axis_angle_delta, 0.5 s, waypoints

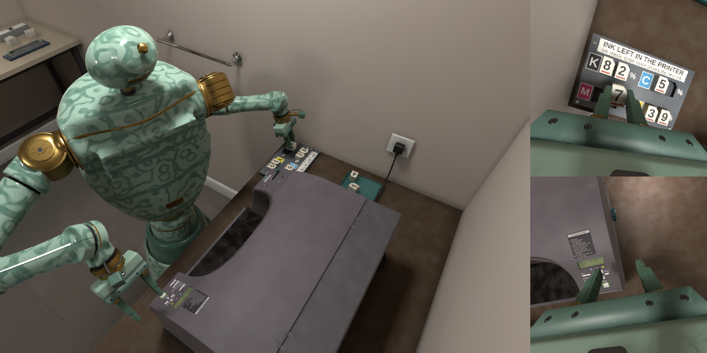R 460 -195 270, 49 19 -85, 36 -93 0, 60. L 64 563 78, 31 16 -94, 45 -89 0, 25. Base. Camera 877 -134 1041, -56 38 -74, 58 81 -2

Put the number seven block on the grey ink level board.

right position: 0.0 0.0 0.0; rotation: -0.19 0.97 0.13 0.4
left position: -2.3 -1.1 -2.9; rotation: -0.06 0.06 -1.00 6.0; gripper: 0.0
base: 0.1 0.0 0.0
